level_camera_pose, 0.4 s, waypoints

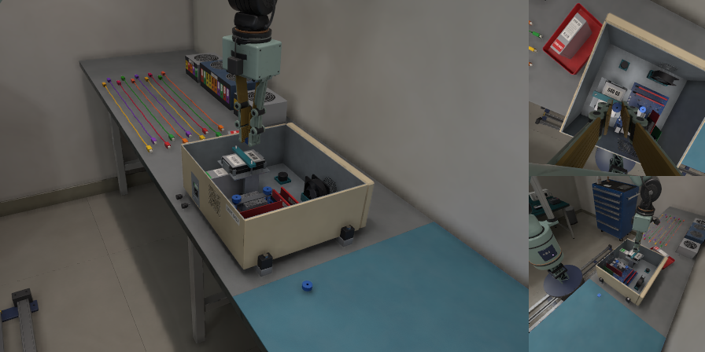R -14 506 1032, 1 100 -2, 71 -2 -70, 21. Base. Camera 1512, 2 52 85, 100 -5 0
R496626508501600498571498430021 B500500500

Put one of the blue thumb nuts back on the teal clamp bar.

R488631522500600500575500434014
